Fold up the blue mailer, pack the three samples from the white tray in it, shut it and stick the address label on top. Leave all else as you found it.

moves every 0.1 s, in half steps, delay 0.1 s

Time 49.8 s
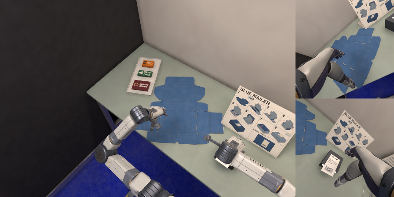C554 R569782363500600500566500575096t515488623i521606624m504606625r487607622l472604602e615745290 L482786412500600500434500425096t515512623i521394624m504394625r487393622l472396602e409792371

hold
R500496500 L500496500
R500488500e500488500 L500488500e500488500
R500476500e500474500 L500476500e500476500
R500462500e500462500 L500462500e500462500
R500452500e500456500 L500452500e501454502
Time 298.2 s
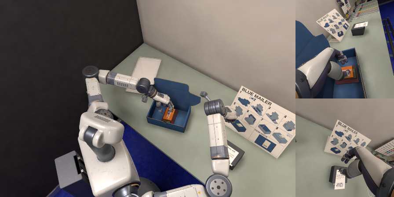C554 R565768399493600496589509545022t515528625i524566626m506566625r490540566l479539559e541735308 L492805440506596472401509509026t515474624i524433625m506432625r490460566l478461560e386752477

R500450500e500452500 L500450500e500452500
R500446500e500448500 L500444500e500450500
R500446500e500448500 L500446500e500450500
R500454500e501452497 L500454500e503450501
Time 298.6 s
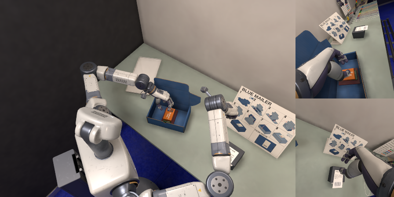C554 R565759399493600496589509545022t515528625i524566626m506566625r490540566l479539559e541728308 L492796440506596472401509509026t515474624i524433625m506432625r490460566l478461560e386745477

R500470500e501466497 L500470500e503462501
hold
hold
hold
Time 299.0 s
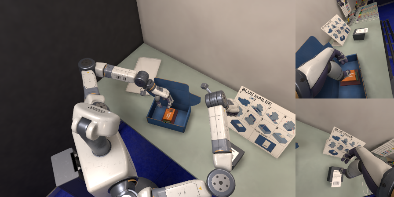C554 R565754398493600496589509545022t515528625i524566626m506566625r490540566l479539559e541721308 L492791440506596472401509509026t515474624i524433625m506432625r490460566l478461560e386737477

hold
hold
hold
B500499505
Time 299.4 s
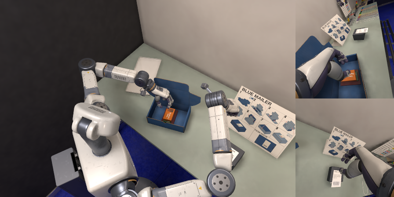C554 R565754399493600496589509545022t515528625i524566626m506566625r490540566l479539559e541721308 L492791440506596472401509509026t515474624i524433625m506432625r490460566l478461560e386737477

B502496514
L500500500 B503493527
B504490539
B505487550
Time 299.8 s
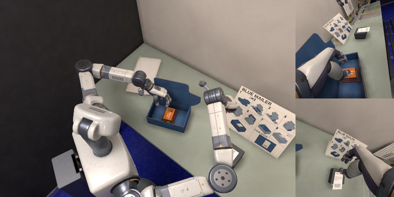C554 R563754407493600495586509551022t515528625i524566626m506566625r490540566l479539559e544721315 L486791443508596473400509502026t515474624i524433625m506432625r490460566l478461560e378737473

B506484559
B506482567
B506480574
B505478578
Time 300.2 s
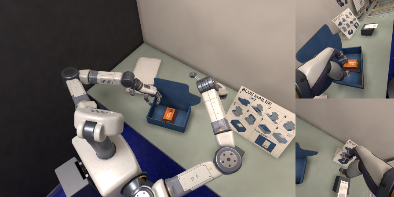C554 R553754427494600494574509566022t515528625i524566626m506566625r490540566l479539559e552721333 L471791448513596475402509483026t515474624i524433625m506432625r490460566l478461560e359737457

B504477580
B503477581
B501477578
B499479574
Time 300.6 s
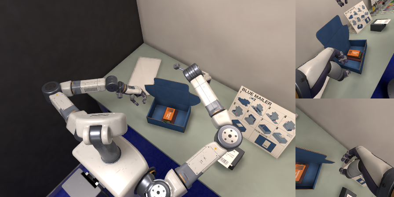C554 R534754447495600492557509582022t515528625i524566626m506566625r490540566l479539559e555721356 L450791449519596478408509461026t515474624i524433625m506432625r490460566l478461560e339737432

B499480570
B498483562
B497486552
B498489542
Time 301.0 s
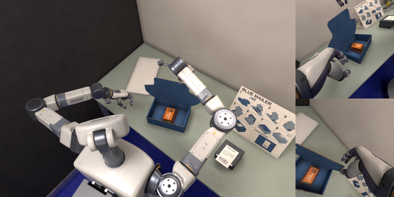C554 R517754458497600492543509590022t515528625i524566626m506566625r490540566l479539559e554721369 L434791445522596482416509446026t515474624i524433625m506432625r490460566l478461560e328737412

B498492531
B498495519
hold
hold
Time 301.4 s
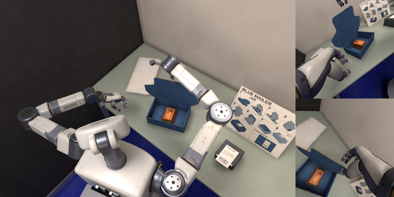C554 R508754462498600492535509593022t515528625i524566626m506566625r490540566l479539559e551721378 L426791442524596484421509440026t515474624i524433625m506432625r490460566l478461560e323737398

hold
hold
hold
R496500501 L515494526493490493500
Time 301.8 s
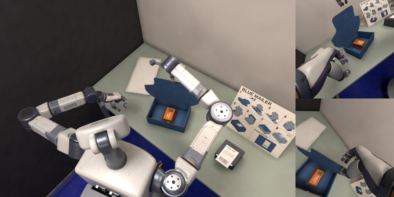C554 R508754462497600492535509593022t515528625i524566626m506566625r490540566l479539559e552721378 L426791442523596484421509440026t515474624i524433625m506432625r490460566l478461560e323737398

R494500502501498502500 L530488554486480485500
R495502503 L540486572481476481500
L539486575480476480500
L538486573480474480500
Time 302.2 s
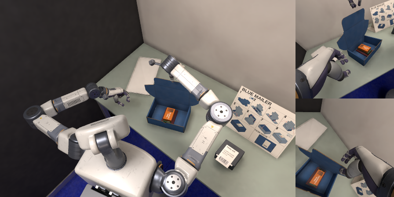C554 R508754462497600492535508593022t515528625i524566626m506566625r490540566l479539559e551721378 L432789452535591478430509429026t515474624i524433625m506432625r490460566l478461560e326742403

L539484570481474479500
L540484569482474480500
L539486570481474481500
L539488570481474481500
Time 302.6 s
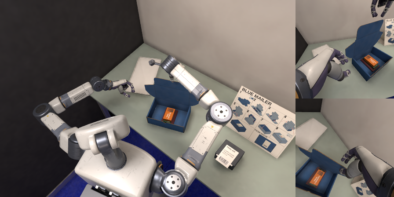C554 R507754462497600492535508593022t515528625i524566626m506566625r490540566l479539559e551721378 L441785466551582473445508417026t515474624i524433625m506432625r490460566l478461560e333749411

L540486572481474481500
L540486569482474480500e545518535
L537488564484476482500e538512530
L523492542490484488500
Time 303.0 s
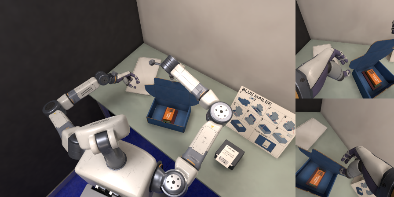C554 R508754462497600492535508593022t515528625i524566626m506566625r490540566l479539559e551721378 L449782480566570473460502408026t515474624i524433625m506432625r490460566l478461560e342754418

hold
hold
hold
hold
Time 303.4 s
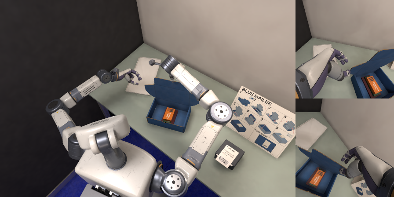C554 R508754462497600492535508593022t515528625i524566626m506566625r490540566l479539559e551721378 L452781484570567474465500406026t515474624i524433625m506432625r490460566l478461560e345755421

hold
R501512502t500505500i500493500m500495500
R499522503
R498530501t500506500i500493500m500495500 L500500500
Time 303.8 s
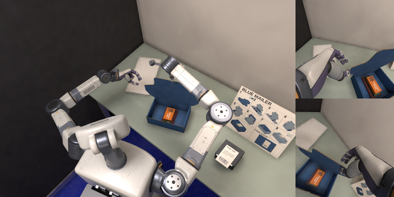C554 R508756462497600492535508593015t515532625i524561626m506562625r490540566l479539559e552722378 L452781484570567474465500406026t515474624i524433625m506432625r490460566l478461560e345755421

R498528501t500505500i500493500m500495500
R500520500t500505500i500493500m500495500
Rt500505500i500493499m500495500
Rt500505500i499498499m500494500
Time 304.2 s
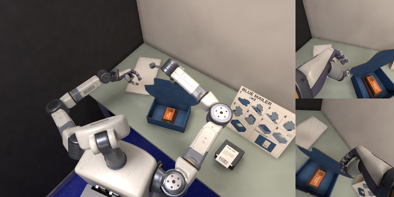C554 R507760462497600492535508593003t515537625i524553626m506557626r490540566l479539559e552724378 L452781484570567474465500406026t515474624i524433625m506432625r490460566l478461560e345755421

Rt500506500m500494500
Rt500505498i499497499m500498498
Rt500507497i499493499m500498498r500500498l500500498
Rr500500497
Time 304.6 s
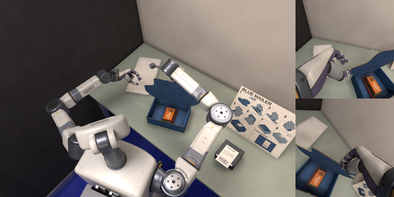C554 R507760462497600492535508593000t515542624i524551626m506552624r490540565l479539559e552724378 L452781484570567474465500406026t515474624i524433625m506432625r490460566l478461560e345755421

Ri499496498m500498499l500500497
Rt501507497i499496498m500497499r500500497
R500502500t501509497l500501498
R498506497t501509497m499497499r500501498l500501498
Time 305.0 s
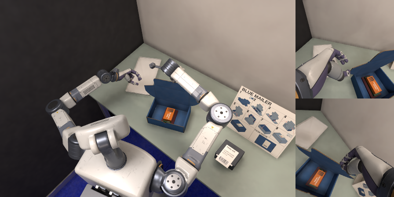C554 R507760462497600492535508593000t515543624i524550625m507551624r490540562l479540556e552724378 L452781484570567474465500406026t515474624i524433625m506432625r490460566l478461560e345755421

R496508491502500499500t501510496i498495498m499496498r500501498l500501498
R494510483503500498500t501508497i498494498m500497498r500501498
R490514473508500497500t501505499i499495499m500499499
R487518465509500496500
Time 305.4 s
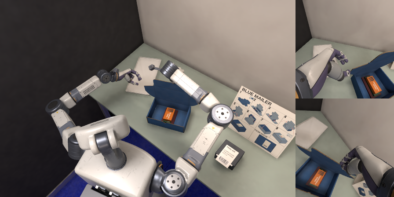C554 R506760460498600494535506594000t515543623i524550625m506551624r490541560l478541554e553725377 L451781484570567474465500406026t515474624i524433625m506432625r490460566l478461560e345755421

R486528457515500493500r500500501l501499501
R484540453521500491500t501506498e528516477
R485556455527500490500m500498500e529522474
R489572464530500488500
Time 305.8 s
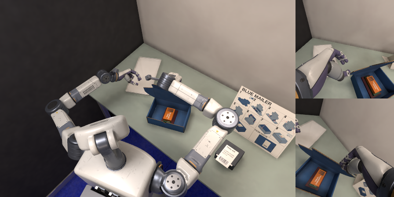C554 R503763450503599511535488593000t514542624i524549625m506552624r490541560l479540555e559726372 L451781483570567474465501406026t515474624i524433625m506432625r490460566l478461560e345755421

R493586478532500487500
R498578494536500486500
R500574500538500485500m500498499
R503568505538500485500t501508498i499498499
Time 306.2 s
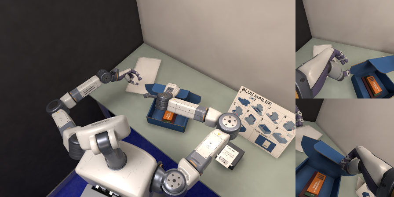C554 R502776449511594531533467588000t515542624i524548625m506551625r490541560l479540555e561734370 L452781484570567474465500406026t515474624i524433625m506432625r490460566l478461560e345756421

R505560511536500486500t501509497m500497499e496548501
R506550517533500488500t501510496i498497498
R506536517525500491500t501511496i498496498m500496498r499500499l500501499
R504522509514500496500t502511496i498495498r499501498
